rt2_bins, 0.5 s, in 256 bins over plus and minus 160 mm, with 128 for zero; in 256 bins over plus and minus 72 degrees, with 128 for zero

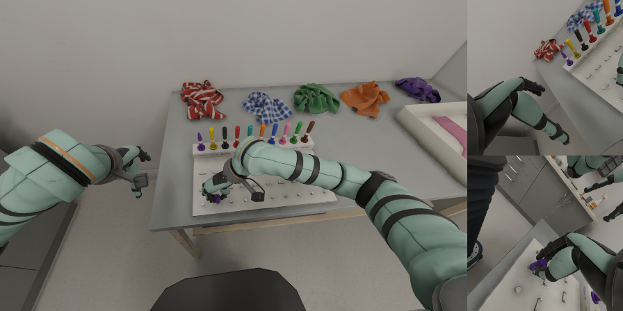R 378 2 54, 0 0 -100, 4 100 0, 11, tips 13 24 105, 20 47 105, 6 49 105. L 399 170 177, 0 0 -100, -100 0 0, 81, tips 13 10 103, 18 -89 104, 3 -90 105. Base. Camera 151 -10 540, 61 -9 -79, -13 -99 2

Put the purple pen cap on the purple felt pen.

0 217 145 194 128 128 128 255 128 134 126 128 126 128 127 125 127 128 128 128 128 128 128 0 128 128 128 128 128 128 128 128 128 128 128 128
